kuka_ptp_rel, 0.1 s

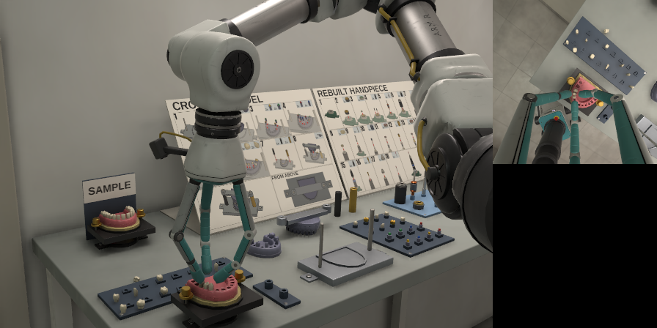R joints 9 129 0 127 -63 66 -8, 397 -320 83, 7 -6 -100, -76 -65 -1, 16, tips 0 -14 199, 12 8 200, -13 7 200. Torso joints 213. Base. Camera 390 366 417, -6 -97 -25, -100 6 1

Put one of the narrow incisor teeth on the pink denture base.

PTP_REL {A1 -2.09, A2 0.17, A3 0.21, A4 -3.56, A5 1.02, A6 0.01, A7 0.49}
GRIP(16.2)
SET_index({index_x -0.1, index_y -0.9, index_z -0.2})
